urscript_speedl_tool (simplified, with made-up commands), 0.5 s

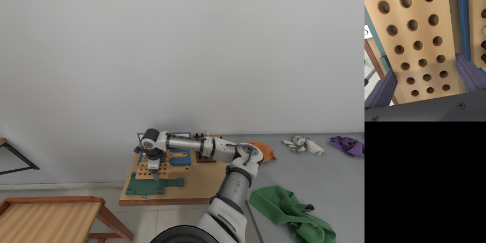R -125 574 351, 0 100 0, -2 0 100, 84. Base. Camera 654, 0 60 80, 100 0 0

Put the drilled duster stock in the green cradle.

speedl(in_tool([0.068, -0.060, 0.053, 0.00, 0.00, -0.02]), a=5)
rq_move(84)
set_base([0.000, 0.000, 0.000])
